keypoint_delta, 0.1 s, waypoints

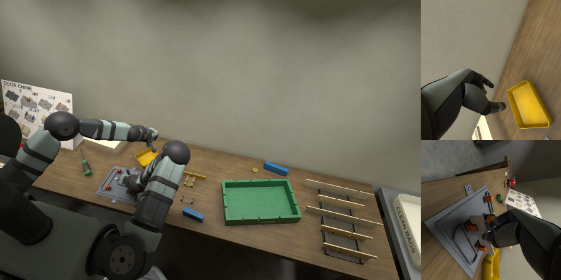R -337 922 571, 6 88 48, -97 -7 23, 0, tips 12 34 104, 20 43 105, 2 44 105, -8 37 47. L -257 823 751, -26 96 14, -45 1 -89, 25, tips 12 -13 105, 13 -65 106, 5 -37 62, -8 -34 55. Base. Camera 972, 3 72 69, 100 -5 0

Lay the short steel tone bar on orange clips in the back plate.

R500512500500500500500500500t505522490i497489495m502489493r500499500 L500500501503499503499499495t500500500i500500500m500500500r500500500 B500500500
